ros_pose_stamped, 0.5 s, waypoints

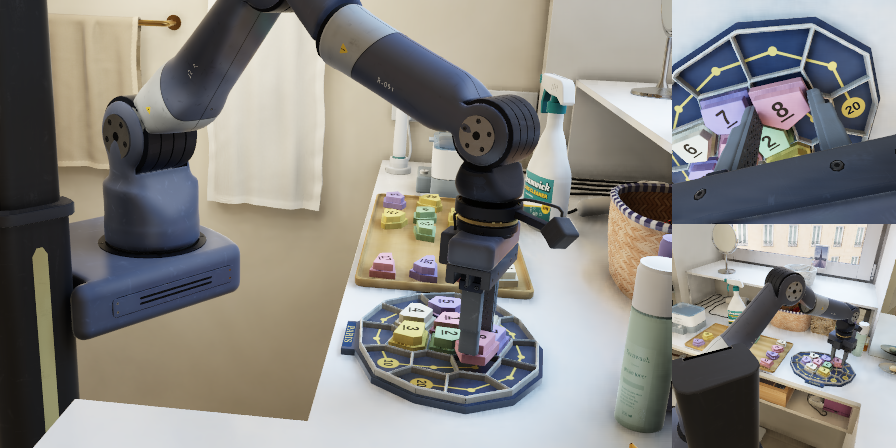R 73 -582 50, 0 0 -100, -96 -28 0, 43. Base. Camera -629 -1000 414, 71 64 -29, 68 -74 4
pose: {position: {x: 0.0734, y: -0.5817, z: 0.0503}, orientation: {x: 0.799, y: -0.601, z: 0.001, w: 0.000}}
gripper: {position: 0.0425}
base: {forward: 0.0000, left: 0.0000, turn_left: 0.000}

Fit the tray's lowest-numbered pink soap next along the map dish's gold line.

pose: {position: {x: 0.0735, y: -0.5811, z: 0.0353}, orientation: {x: 0.799, y: -0.601, z: 0.001, w: 0.001}}
gripper: {position: 0.0377}
